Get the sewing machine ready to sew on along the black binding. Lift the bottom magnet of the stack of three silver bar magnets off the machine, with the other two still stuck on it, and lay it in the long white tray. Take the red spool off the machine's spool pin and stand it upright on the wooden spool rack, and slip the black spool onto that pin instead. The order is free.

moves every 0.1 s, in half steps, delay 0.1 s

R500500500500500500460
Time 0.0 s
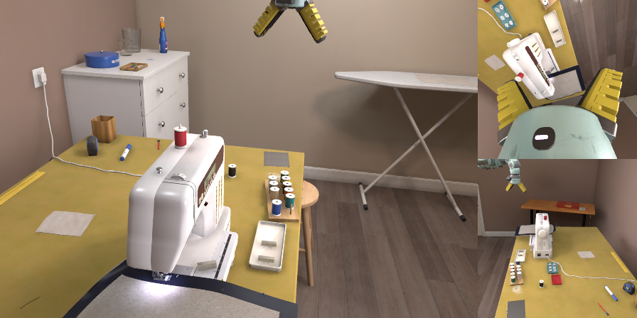C524 R530525461500600501592500460087e555474429

R499500499501498501460
R497502497503494500460e504510499
R495504494506486500500e511520498
R493506490510478499500e516524493
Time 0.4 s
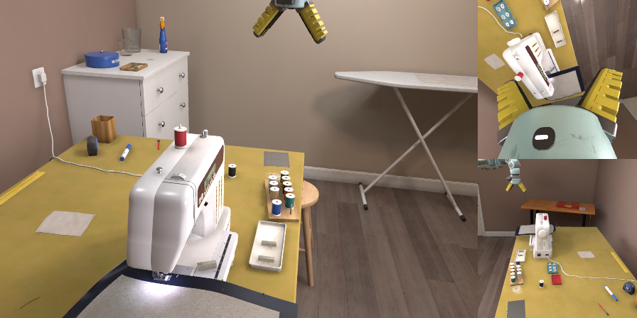C524 R529525461500600503593501463087e555475429

R492508486514472500460
R491510484514470500460
R489510486516468502460
R488510487517466501460
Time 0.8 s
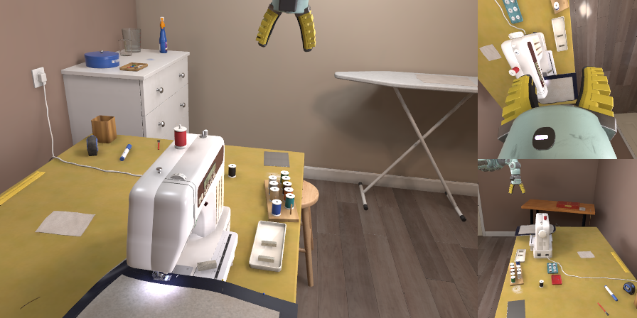C524 R528527458498599512598504482061e559479427

R488510484516466502500
R488512481516466502500
R486514480514466503500
R484514477514466503500
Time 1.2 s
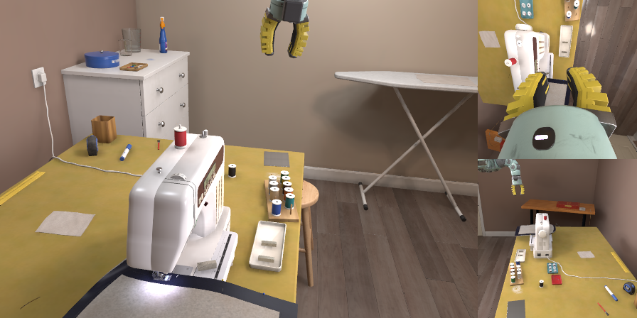C524 R525530455493597522600505507027e564482424

R484512477514466503500
R485512478514466503500
R485512481513466505500
R486512480513466505500e524520502
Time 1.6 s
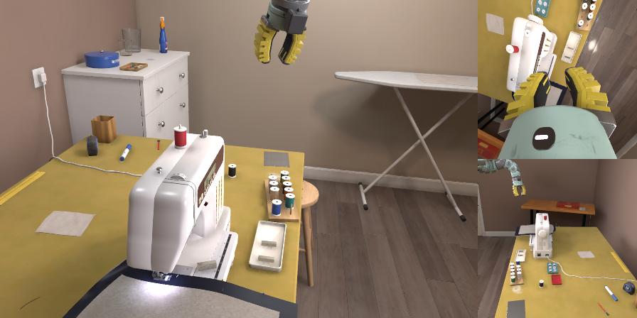C524 R522532450484594529595506532026e568485423

R486512480513466507500e527522505
R486512480513466507500
R486510480513466507500
R485510478511466509500
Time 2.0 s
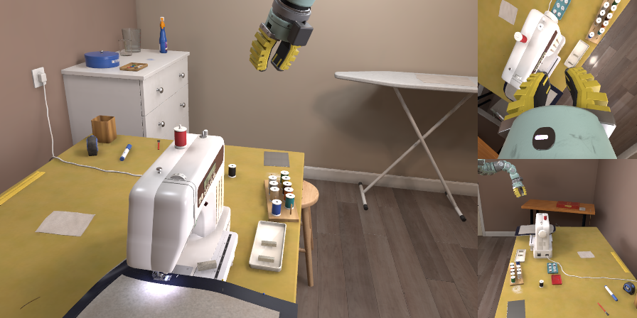C524 R519535446473591532584506555026e573489423

R484510477511464509500
R487510477511466509500
R487510477511466512500
R488512478511466512500
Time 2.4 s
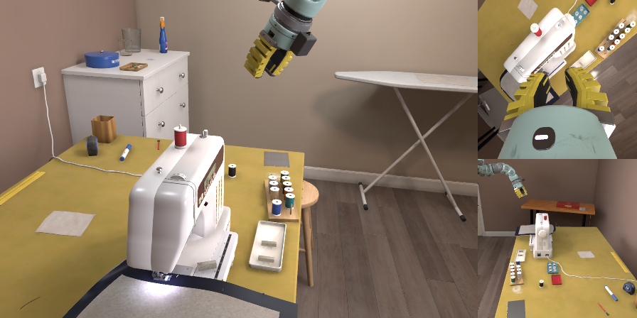C524 R516537441459586531567506574026e577492424

R486510480511466512500
R487508477508466512500
R487508477507466513500
R488510478507466513500
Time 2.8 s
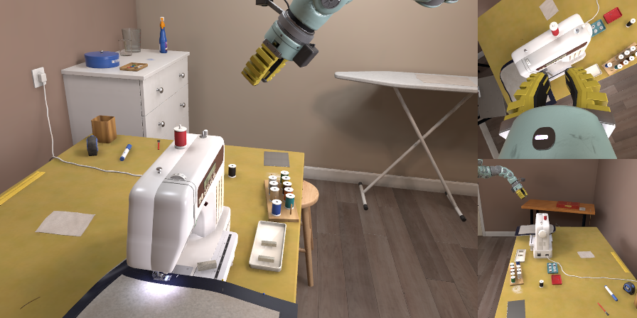C524 R513539436446580524547505588026e582495426

R486510480507466513500
R488508478507466513500
R488508476505466514500
R485508473505464514500
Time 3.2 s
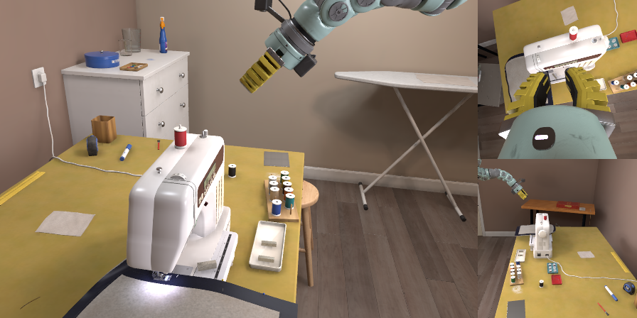C524 R511541432434574513524503597026e585498430

R485510473505464514500e504534545
R487508474504466516500e501538559
R491508476501466516500e498534565
R491506476500466514500e492528568
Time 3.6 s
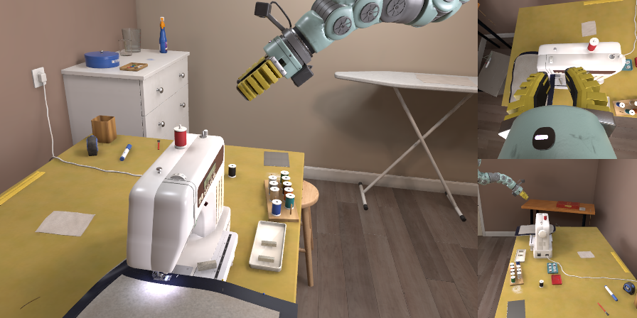C524 R508543426425566498498502600026e586505438

R492506477500466514500e484524567
R491504478501468513500e481516564
R493504484501476510500e480510552
R496504490500484506500e483506535
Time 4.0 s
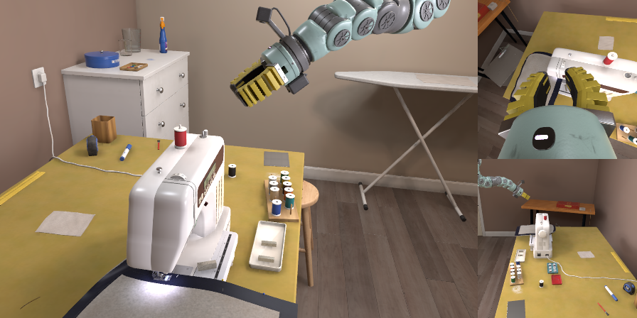C524 R506544422422559480475500597026e583509451

R497502494498490504500e489502521
R500500497
hold
R501502501
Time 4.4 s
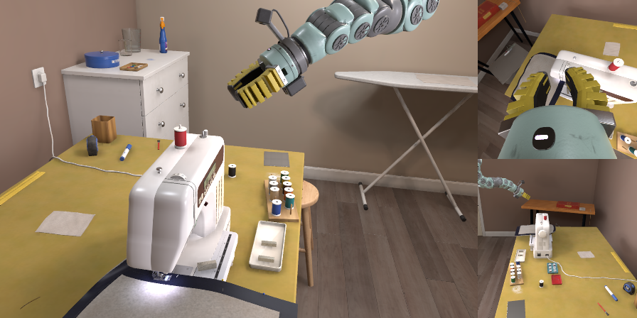C524 R506544421422557475470500595026e581510456

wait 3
R500502500
R500508500e499508499
R500518500e500518500
R500526500e499528501
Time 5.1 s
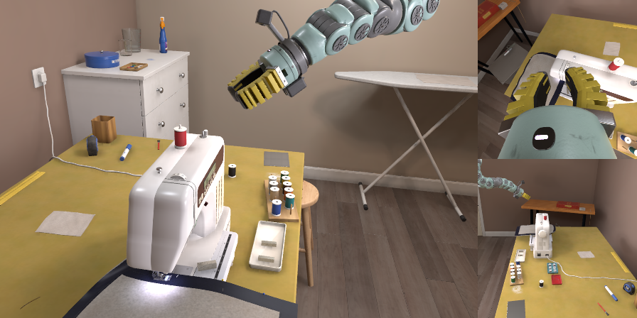C524 R506545421422557475470500595026e581511456

R500532500e499534501
R500540500e500540500
R500548500e500544497
R500556500e500546497
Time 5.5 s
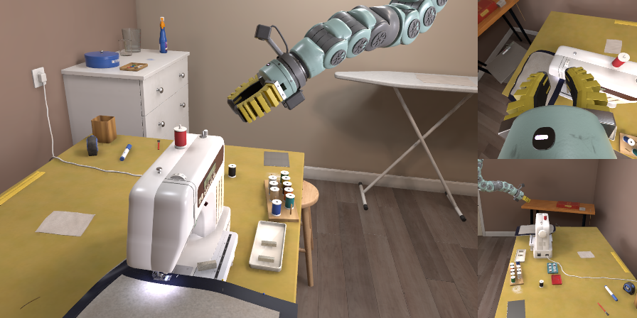C524 R506552421422557475470500595026e581517456

R500550500e500544497
R500542500e500542500
R500536500e500540500
R501538499e500540500
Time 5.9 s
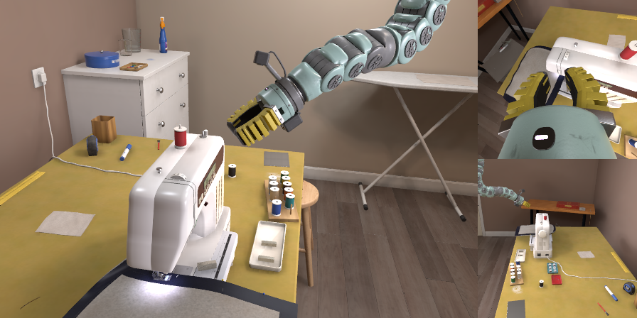C524 R506562421422557475470500595026e581527456

R500540500e500540500
R500540500e499542501
R500542500e500542500
R500542500e500542500
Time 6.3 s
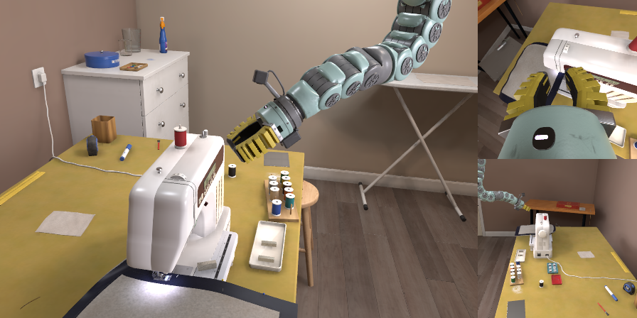C524 R506571421422557475470500595026e581535456

R500540500e500542500
R500542500e500544500
R500544500e500544500
R500546500e499544499
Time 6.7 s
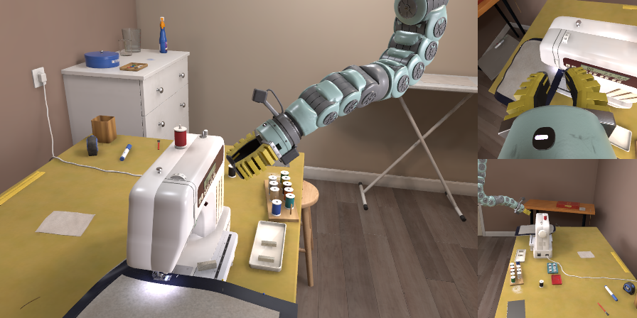C524 R506579421422557475470500595026e581544456

R500544500e500542500
R500542500e500542500
R500538500e500542500
R500542500e500542500
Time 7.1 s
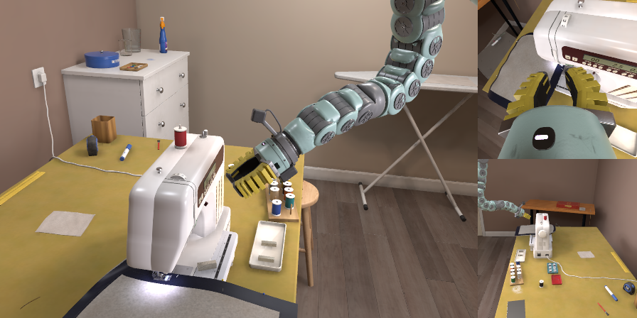C524 R506589421422557475470500595026e581553456

R500542500e500542500
R500542500e500542500
R500542500e500542500
R500540500e500542500
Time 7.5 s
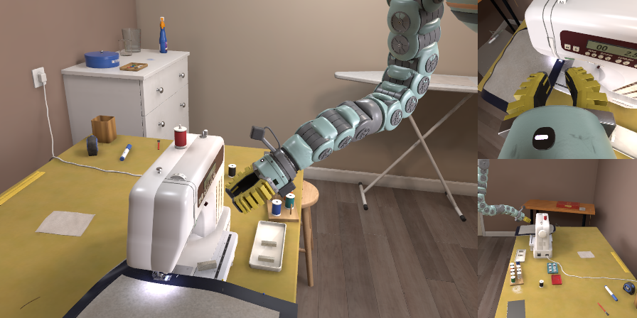C524 R506597421422557475470500595026e581562456

R500542500e500542500
R500542500e500542500
R500542500e500542500
R500542500e500542500
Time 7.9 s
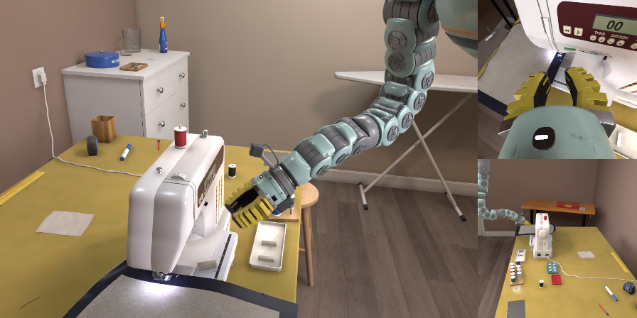C524 R506606421422557475470500595026e581570456

R500542500e500542500
R500542500e500542500
R500538500e499542501
R500534500e500540503
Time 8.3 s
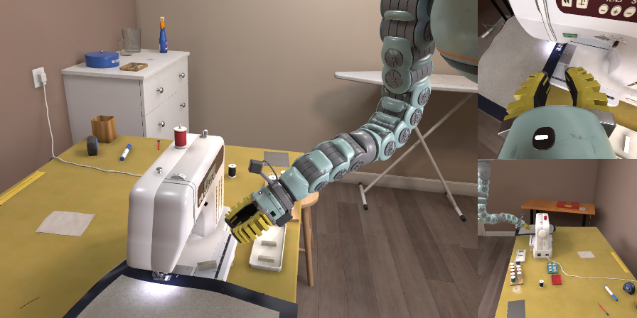C524 R506615421422557475470500595026e581579456

R500526500e500534503
R500518500e499522501
R501510501e500510500
Re501502499
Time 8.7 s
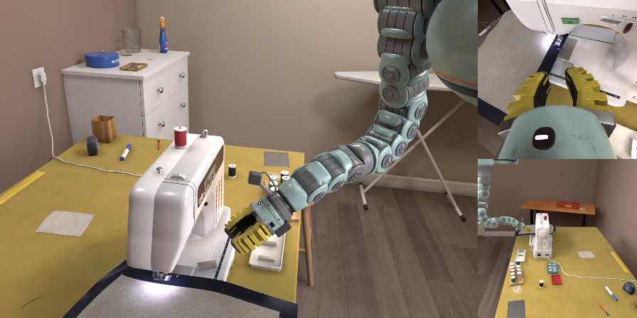C524 R506620421422557475470500595026e581586456

hold
hold
R500502500
hold
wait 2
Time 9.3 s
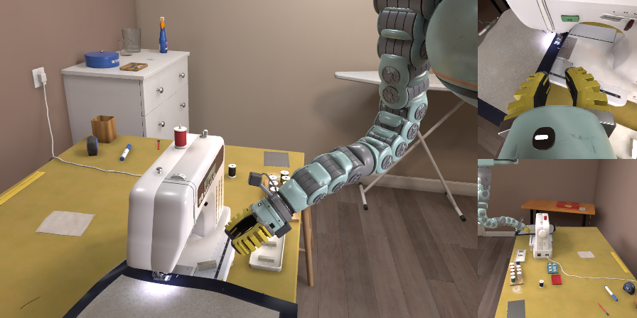C524 R506621421422557475470500595026e581586456

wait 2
R492506500
R480512499e476504503
R462520500500502500500e457506504
R450526500
R445528500500502500500
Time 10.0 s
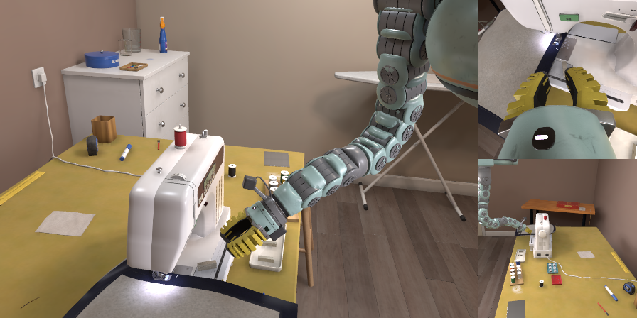C524 R502623421422557476470500595026e576587457

R450530500
R463530502501502499500
R479528501
R489524500
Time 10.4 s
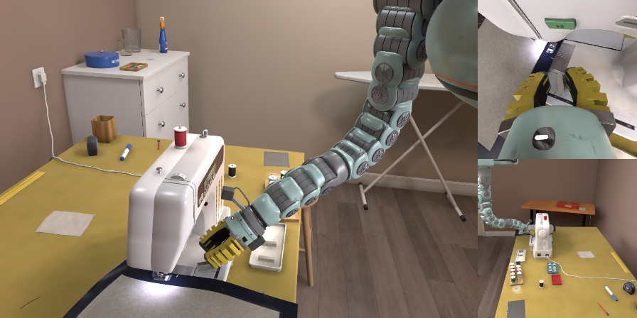C524 R492630421421557477472500596026e567588453

R494528500
R496524498
R496520496
R497512500
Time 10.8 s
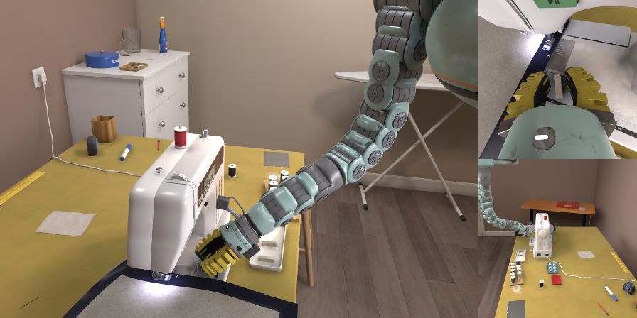C524 R490635421421558477472499596026e565589450

hold
R497508500500500500475
hold
hold
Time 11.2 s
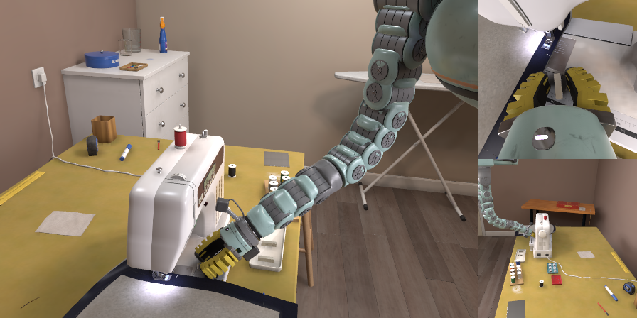C524 R490635421421557477472499596026e565589449

hold
hold
hold
hold
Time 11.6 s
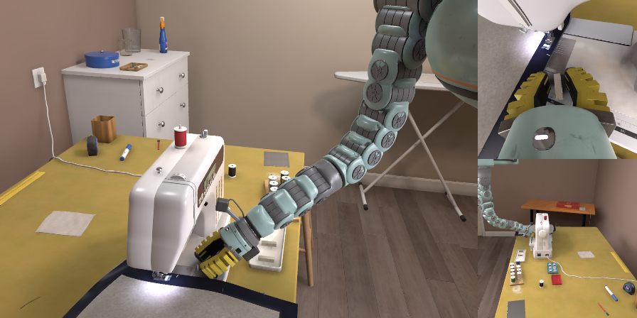C524 R490635421421557477472499596022e565589449

hold
hold
hold
hold
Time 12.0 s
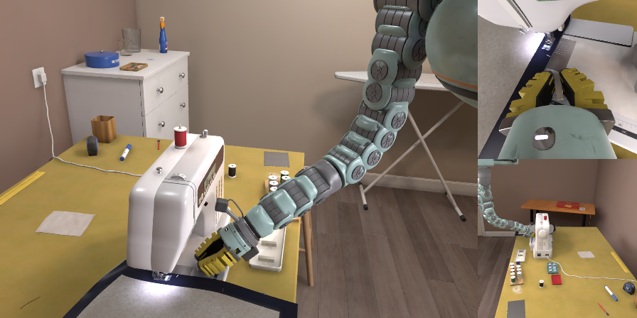C524 R489635420421557477472499596007e564589449

hold
hold
R503508500
Re494500505
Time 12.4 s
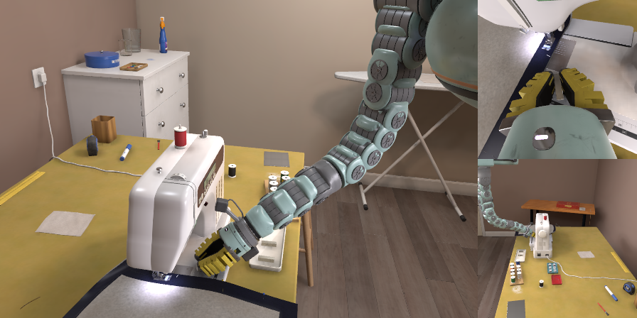C524 R489635420421557477472499596007e564589449

hold
Re488498514
R504510499500500497500
Re488496514
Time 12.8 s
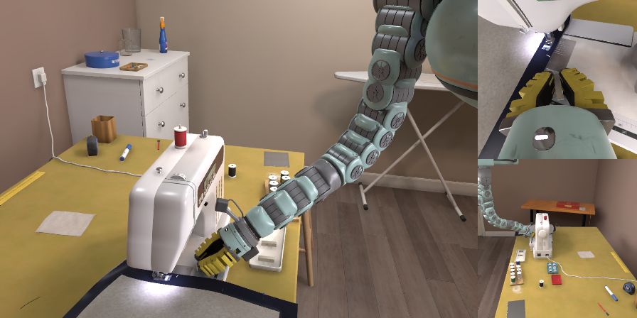C524 R489635421421557477472499596006e563589451

hold
R506510497e487494512
R506508497e485492514
R506498497499500499500
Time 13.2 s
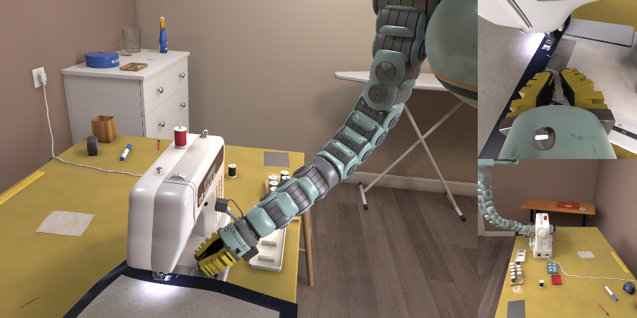C524 R489635421421557477472499596006e561588454

R507486499
R510472502
R517464506
R539464513500500500500
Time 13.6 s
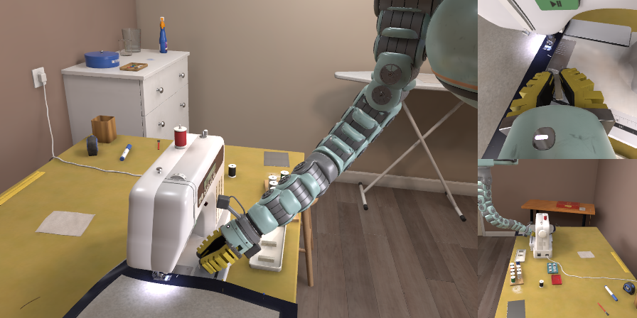C524 R490632421421557477472500596006e560586458

R559470524500502500500
R564486544500508500500
R562504560499514501500
R561516574500518500500
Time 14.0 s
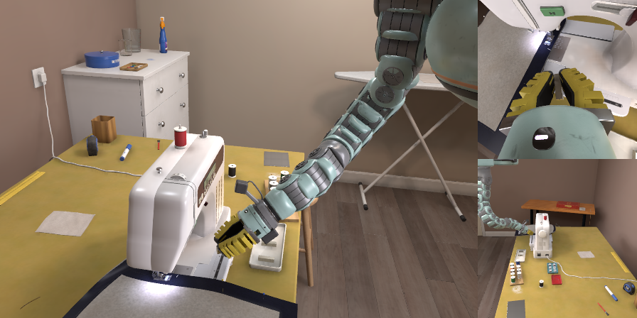C524 R501626426421558479474500596006e567584467

R564520580500518500500e571502543
R564522583500518500500
R563522581499518501500
R561524580500518500500
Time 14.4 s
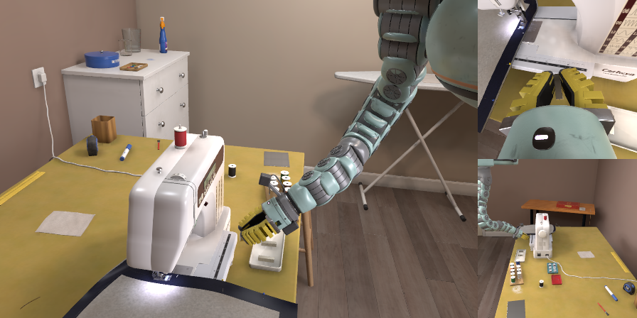C524 R513630442419558489486500599006e582584476

R561526583500518500500
R561524583500518500500
R561524583500518500500
R560524584500518500500
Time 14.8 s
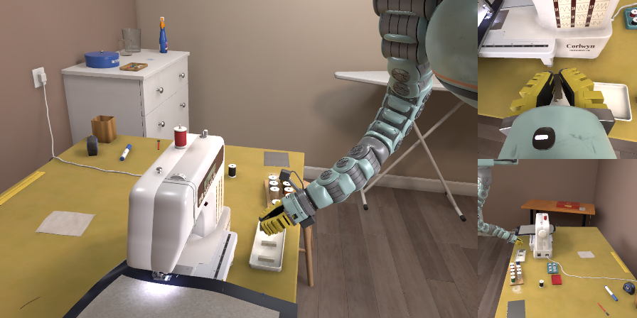C524 R526635459418557499499500600006e597584481

R560524581500518500500e546488523
R557522575501516499500
R549516567501514499500
R534512545500510500500
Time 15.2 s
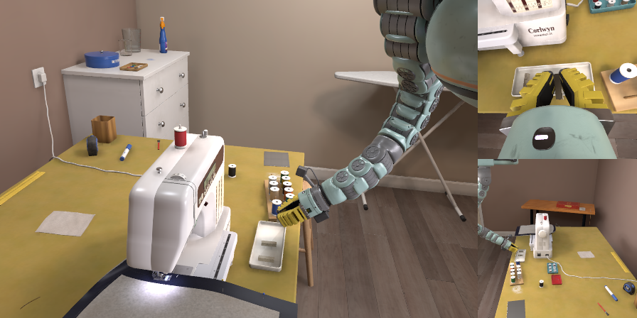C524 R538639476419558509511500599006e607581486

R520508528500506500500
R508504512500504500500
hold
R500500500
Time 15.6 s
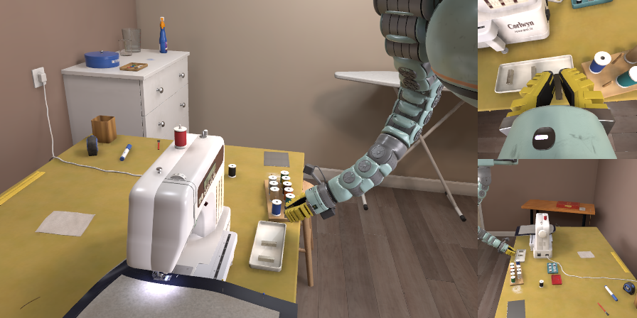C524 R543641483419558514516500599006e610580488

hold
hold
hold
R490506501
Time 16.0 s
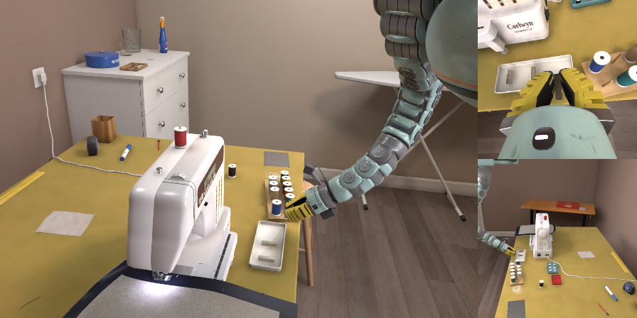C524 R543641483419558514517500599006e610580488

R479514501
R459524500
R449532501500502500500
R453534503
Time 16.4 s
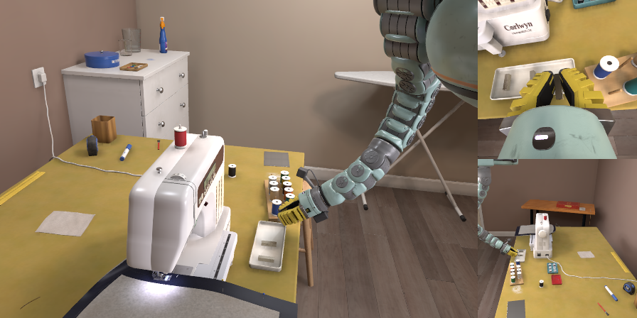C524 R537644484419557514516500599006e605583487

R467530500499502499500
R483530502
R489526500
R496524501
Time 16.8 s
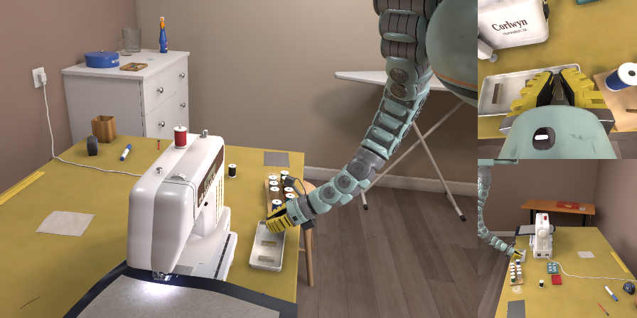C524 R531651484419557514518500598006e596587485

R499520501
hold
hold
R499502499
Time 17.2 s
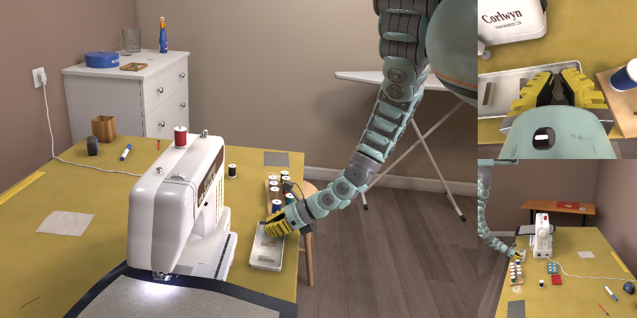C524 R530654484419557515518500598006e593589484

hold
hold
R500500500500500500500
hold
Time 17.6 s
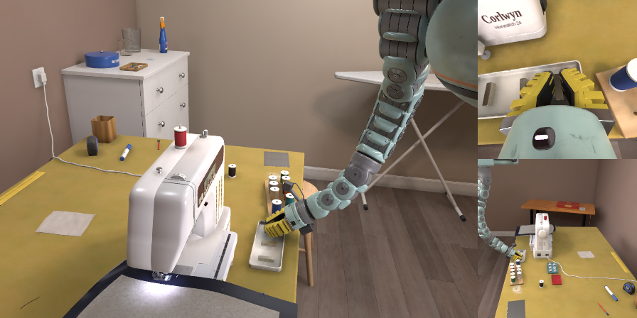C524 R530654484419557515518500598006e593589484

hold
hold
hold
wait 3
R500500500500500500510
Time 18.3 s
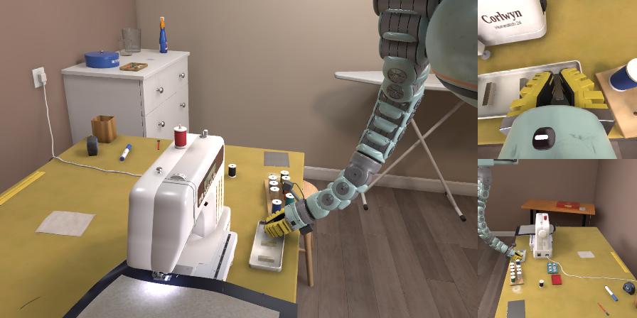C524 R530654484419557515518500598006e593589484

hold
hold
hold
hold
